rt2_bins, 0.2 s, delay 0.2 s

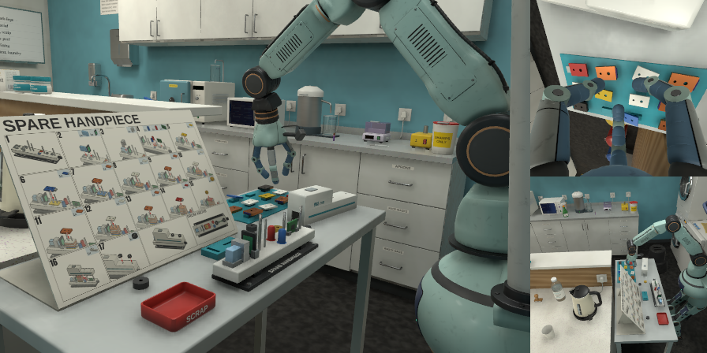R 497 -127 93, -5 -26 -96, 46 85 -25, 42, tips 0 -29 146, 25 15 146, -25 14 147. Base. Camera -75 800 327, 53 -82 -22, -83 -55 4

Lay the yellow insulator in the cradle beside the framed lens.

0 144 109 114 124 136 152 179 128 128 128 128 128 128 128 128 128 128 128 128
